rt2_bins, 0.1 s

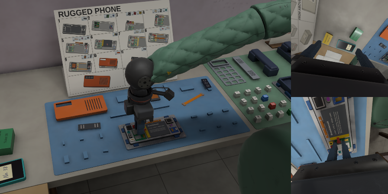R 660 -77 790, 0 0 -100, -99 17 0, 15. L 783 424 997, 0 0 -100, 0 -100 0, 110. Camera 34 266 1506, 67 -38 -64, -47 -88 4

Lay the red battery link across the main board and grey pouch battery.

0 128 128 130 128 128 128 220 128 128 128 128 128 128 0
